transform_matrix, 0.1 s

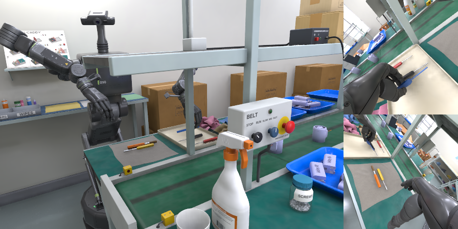R 419 -148 175, 0 0 -100, 86 50 0, 96, tips 15 -12 123, 21 106 124, 4 106 125, -13 107 122, -28 104 102. L 506 283 57, 0 0 -100, -100 -4 0, 11, tips 15 -35 124, 21 -61 126, 4 -61 125, -12 -58 121, -28 -58 110. Base. Camera 1483 -398 461, -83 48 -27, 51 86 -5
right matrix: -0.503 0.865 0.000 0.419 0.865 0.503 -0.001 -0.148 -0.001 0.000 -1.000 0.175; gripper: 0.096; thumb: 0.015 -0.012 0.123; index: 0.021 0.106 0.124; middle: 0.004 0.106 0.125; ring: -0.013 0.107 0.122; little: -0.028 0.104 0.102
left matrix: 0.040 -0.999 0.001 0.506 -0.999 -0.040 0.003 0.283 -0.003 -0.001 -1.000 0.057; gripper: 0.011; thumb: 0.015 -0.035 0.124; index: 0.021 -0.061 0.126; middle: 0.004 -0.061 0.125; ring: -0.012 -0.058 0.121; little: -0.028 -0.058 0.110
base: 0.000 0.000 0.000

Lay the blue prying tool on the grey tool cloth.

right matrix: -0.503 0.865 0.000 0.420 0.865 0.503 -0.001 -0.148 -0.001 0.000 -1.000 0.175
left matrix: 0.022 -1.000 0.000 0.502 -1.000 -0.022 0.002 0.257 -0.002 0.000 -1.000 0.072; gripper: 0.000; thumb: 0.017 -0.053 0.118; index: 0.020 -0.051 0.122; middle: 0.004 -0.057 0.124; ring: -0.012 -0.057 0.121; little: -0.028 -0.057 0.110
